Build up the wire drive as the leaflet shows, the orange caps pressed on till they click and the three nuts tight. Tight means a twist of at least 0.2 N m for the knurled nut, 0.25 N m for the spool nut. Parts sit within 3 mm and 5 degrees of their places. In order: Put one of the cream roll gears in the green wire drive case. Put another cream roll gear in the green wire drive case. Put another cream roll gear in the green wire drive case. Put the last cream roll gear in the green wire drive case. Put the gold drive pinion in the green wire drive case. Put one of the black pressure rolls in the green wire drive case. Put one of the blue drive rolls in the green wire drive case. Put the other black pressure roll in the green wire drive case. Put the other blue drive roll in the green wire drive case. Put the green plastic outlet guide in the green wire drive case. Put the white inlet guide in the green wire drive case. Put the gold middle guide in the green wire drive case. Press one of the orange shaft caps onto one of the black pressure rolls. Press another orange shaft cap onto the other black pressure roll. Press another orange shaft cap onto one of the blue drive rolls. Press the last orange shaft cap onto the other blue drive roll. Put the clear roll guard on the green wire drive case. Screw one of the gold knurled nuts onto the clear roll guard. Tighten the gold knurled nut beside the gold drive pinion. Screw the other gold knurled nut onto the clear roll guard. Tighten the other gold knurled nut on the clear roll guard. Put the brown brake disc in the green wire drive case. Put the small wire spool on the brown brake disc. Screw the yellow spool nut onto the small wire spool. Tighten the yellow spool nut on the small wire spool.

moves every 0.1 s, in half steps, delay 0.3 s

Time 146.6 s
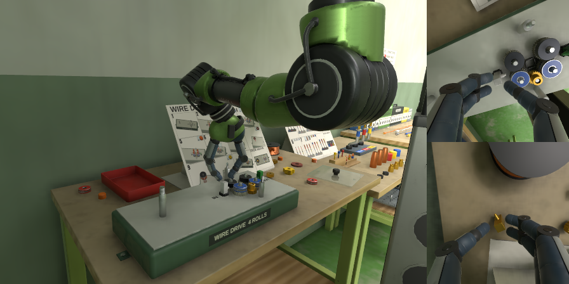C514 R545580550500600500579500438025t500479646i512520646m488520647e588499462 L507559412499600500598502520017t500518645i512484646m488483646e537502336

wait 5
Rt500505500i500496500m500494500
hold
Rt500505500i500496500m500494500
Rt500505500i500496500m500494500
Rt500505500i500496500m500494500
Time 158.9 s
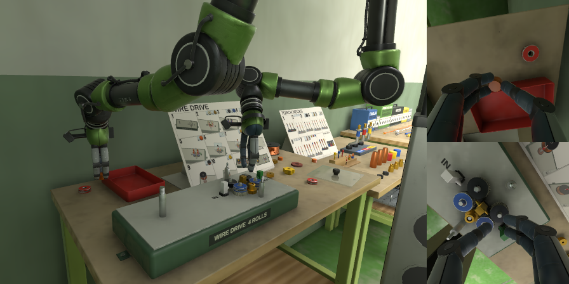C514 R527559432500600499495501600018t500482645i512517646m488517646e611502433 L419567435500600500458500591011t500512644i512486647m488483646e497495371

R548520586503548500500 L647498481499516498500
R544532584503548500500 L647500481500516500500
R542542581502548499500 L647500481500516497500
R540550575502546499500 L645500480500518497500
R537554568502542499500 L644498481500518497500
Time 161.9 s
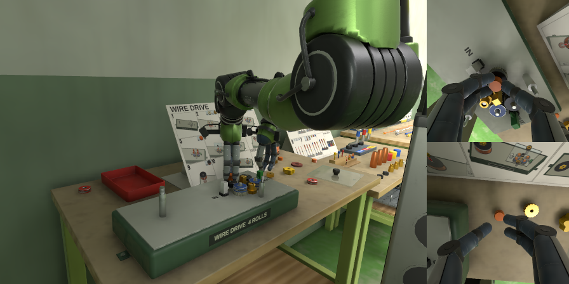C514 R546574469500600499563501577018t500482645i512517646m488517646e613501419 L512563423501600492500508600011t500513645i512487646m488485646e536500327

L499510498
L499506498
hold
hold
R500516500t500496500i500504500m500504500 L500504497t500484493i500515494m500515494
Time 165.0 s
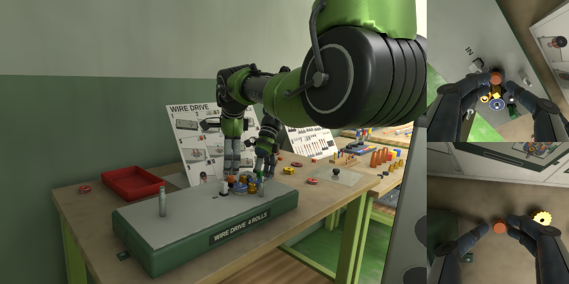C514 R546585469502600503563497577028t500477646i512522646m488522646e612501421 L512558423500600499501501600022t500520646i512481646m488480647e537499323

Rt500506499m500496500
Rt500505500i500495500m500495500
Rt500504500i500495500
Rt500502500m500500501
Ri500499500m500499500
Rt500508497i500495498m500493498
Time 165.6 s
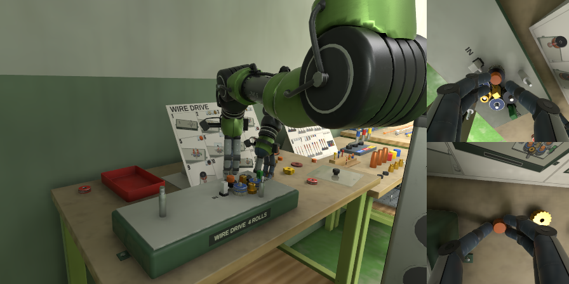C514 R546585469502600503563496577017t500484645i512517646m488518646e612501421 L512558423500600499501501600022t500520646i512481646m488480647e537499323

Rt500516493i500489495m500487495
Rt500517492i500487494m500486494
R500490497498500501500t500517492i500487495m500485494 L491498492502502499500
R498470491495500504500i500487495 L475496477502506499500
R491444482494502505500m500485494 L453492458502512499500
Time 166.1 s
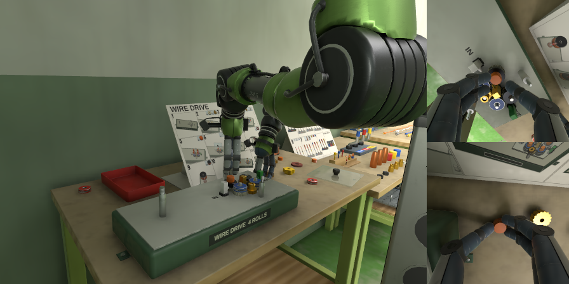C514 R546585469502600503563496577012t500486645i512514646m488516647e612501421 L512558423500600499501501600022t500520646i512481646m488480647e537499323

R484420469495504504500i500486495m500484494 L435488441500516500500
R477404457498506501500 L426486433501520502500
R472394446500508500500t500518492i500485494m500483493 L425486431501520502500
R466400435500510500500 L434488440501518502500
R459414423498512501500 L445490451500514500500
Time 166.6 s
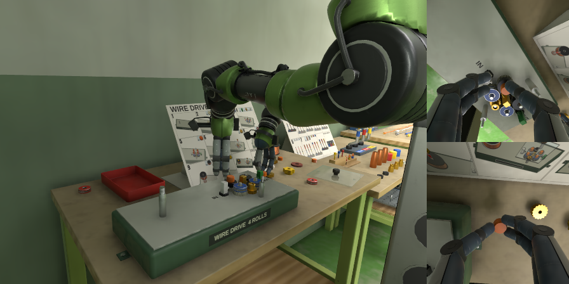C514 R544575466500600500564500577011t500487644i512514646m488516646e613501420 L504557416501600500508500600022t500520646i512481646m488480647e542498322

R452440411500514500500 L462494466500510500500
R444468400502516499500
R441490396505516496500
R441506396505516496500
R449514410505514496500
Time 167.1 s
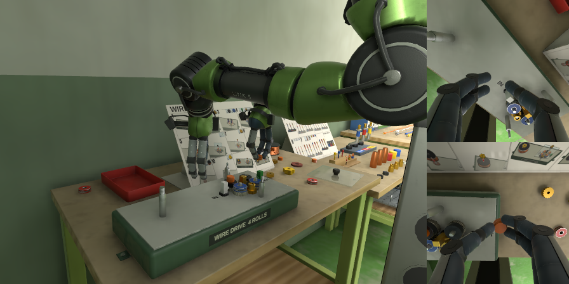C514 R535558451501600501570499571011t500487644i512514646m488516646e622499421 L492555405501600501518499598022t500520646i512481646m488480647e551498328

R460520428504512495500 L500500500
R474518452
R485512474
hold
hold
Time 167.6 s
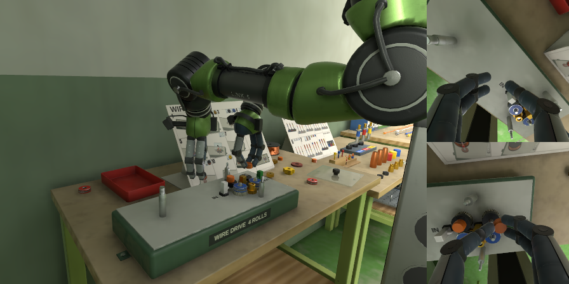C514 R525559433505600504577493563011t500487644i512514646m488516646e622500432 L491555405500600501519499598022t500520646i512481646m488480647e551498329

hold
hold
R502500499t500520490i500483492m500481491
R499504498500502497500t500521490i500482492m500480491
R499508498
R499512498
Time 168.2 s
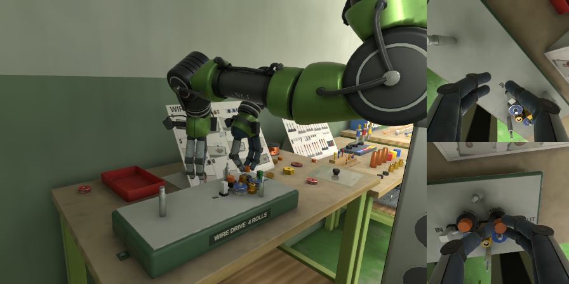C514 R523560431506600504577493563011t500487644i512514646m488516646e620501434 L491555405500600501519499598022t500520646i512481646m488480647e551498329

R502514499
R502514499
R502514499
R502514499
R502514499
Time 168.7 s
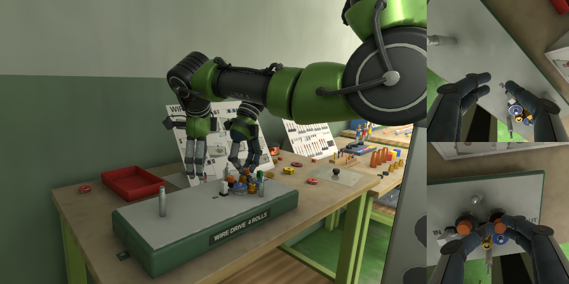C514 R523562430507600504578492562011t500487644i512513646m488516646e619501434 L491555405500600501519499598022t500520646i512481646m488480647e551498329

R502514499
R502512499
R503508500
R502504499
hold
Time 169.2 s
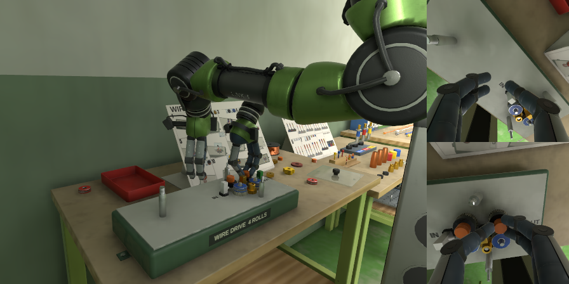C514 R523564430507600504578492562010t500487644i512513646m488516646e619501434 L491555405500600501519499598022t500520646i512481646m488480647e551498329

hold
R502502499t500516493i500486494m500484494
R502500499t500506498i500494498m500494498
R502498499t500499500i500501500m500501500
R503494500498500501500t500498500i500502500m500502500
R505482504496500508500t500497500i500503500m500503500
R510470513493500513500
R527468545493500513500
R545474582t500498500i500501500m500499500
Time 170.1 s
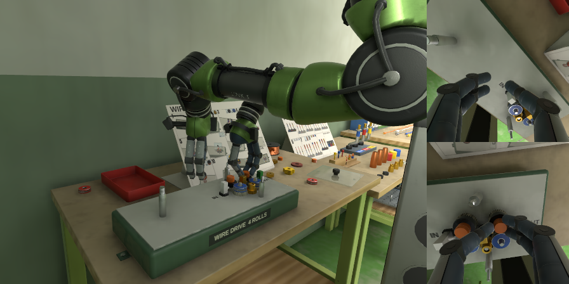C514 R523564430507600504578492562015t500485645i512516646m488518647e619501434 L491555405500600501519499598022t500520646i512481646m488480647e551498329

R558480609t500497500i500501500m500499500
R562484621t500497501i500501500
R565486624i500501500
R566488626
R567492627t500499500
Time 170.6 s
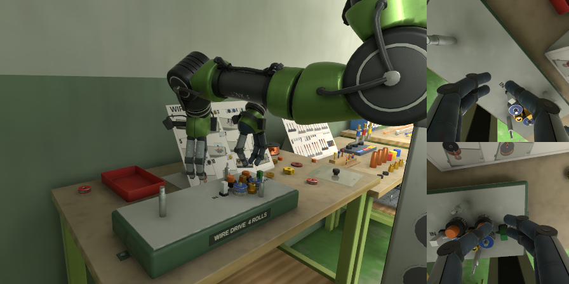C514 R529559441500600500578500562019t500482645i512518646m488519646e625499427 L491555405500600501519499598022t500520646i512481646m488480647e551498329

R567494627i500501500
R567496627
R565498629
R567502630
R568506629
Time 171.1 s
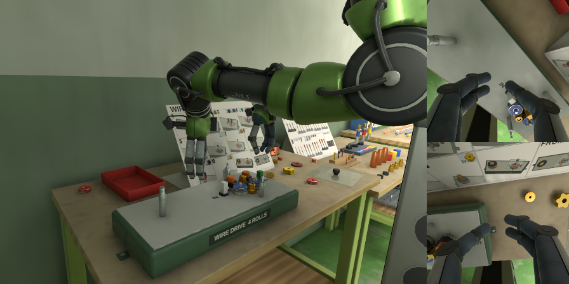C514 R542557467499600500578501562022t500480645i512519646m488519646e617500417 L491555405500600501519499598022t500520646i512481646m488480647e551498329

R567514627
R567522627
R566530626
R565536624
R563540623
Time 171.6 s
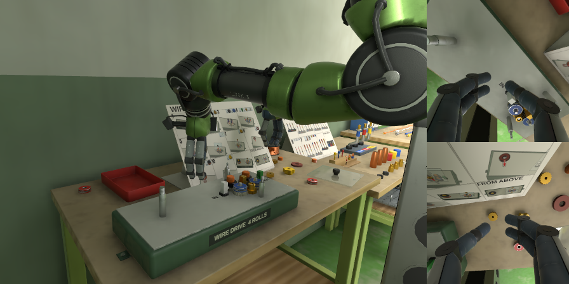C514 R556557493499600500578501562023t500480645i512519646m488519646e603503425 L491555405500600501519499598022t500520646i512481646m488480647e551498329

R563544618
R560546612
R555546602
R546540583
R534530562
